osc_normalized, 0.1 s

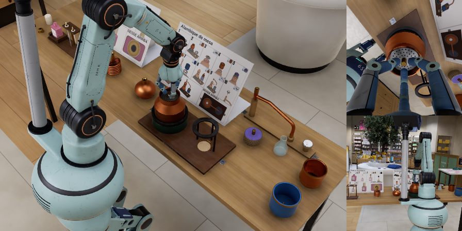R 355 -20 185, -4 2 -100, 51 -86 -4, 21, tips 0 -18 147, 16 9 147, -16 9 147. Base. Camera -460 -861 1307, 48 48 -73, 71 -71 0

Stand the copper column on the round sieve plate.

[0.002, 0.000, 0.057, 0.000, 0.000, 0.000, 0.70, 0.000, 0.000, 0.000, 0.000, 0.000, 0.000, 0.000, 0.000, 0.000, 0.000, 0.000, 0.000]
